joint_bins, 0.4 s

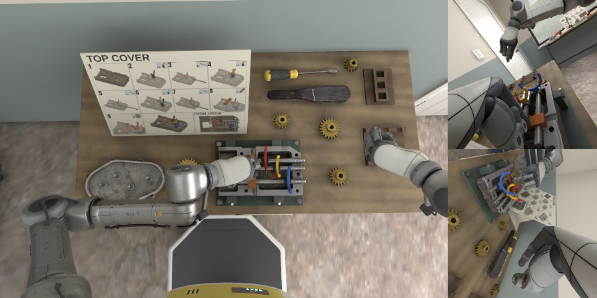R joints -18 47 20 120 -99 57 86, 457 -392 195, 72 -17 -68, 21 98 -2, 6, tips 16 35 134, 17 67 136, 7 47 80, -11 44 71. L joints 27 36 -74 130 16 -45 25, 374 -70 92, 7 -33 -94, -30 89 -33, 0, tips 22 -46 87, 20 -45 132, 6 -47 80, -11 -43 72. Torso joints 818. Base. Camera 273 -6 1051, 18 1 -98, -1 -100 -1

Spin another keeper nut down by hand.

127 128 129 129 128 128 128 16 128 128 128 128 128 128 128 128 128 128 128 128 132 129 129 125 133 131 127 0 128 128 128 128 126 129 128 128 128 128 128 128 128 128 128 128
